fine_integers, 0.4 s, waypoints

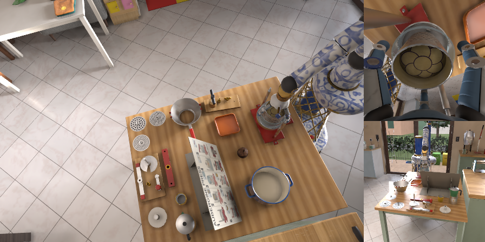R 409 -226 174, -1 -2 -100, -23 -97 2, 142, tips 0 -83 146, 69 39 146, -70 40 146. Base. Camera 1073 -229 1264, -30 -32 -90, -56 82 -11
40862,-22587,17388,31018,-3698,-149,14210,0,-8258,14567,6935,3943,14635,-6981,3969,14629,0,0,0

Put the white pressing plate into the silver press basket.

41450,-20905,23008,30253,-2027,2928,10922,0,-6551,14688,5133,2985,14689,-5202,3011,14688,45,21,-8
